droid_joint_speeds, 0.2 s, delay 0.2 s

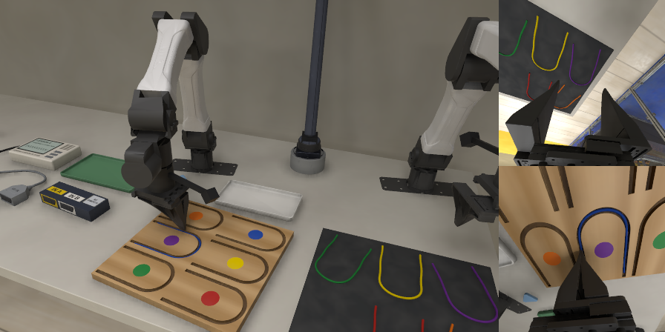R joints 1 8 117 55 90 107, 363 -254 29, -1 0 -100, 96 -27 0, 0. L joints 0 22 73 81 89 3, 398 295 143, 6 -1 -100, -5 100 -2, 75. Camera 945 -10 522, -86 -15 -49, -17 99 0

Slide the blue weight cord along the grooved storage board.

[0.00, 0.00, 0.00, 0.00, 0.00, 0.00, 1.00, 0.00, 0.00, 0.00, 0.00, 0.00, 0.00, 0.00]
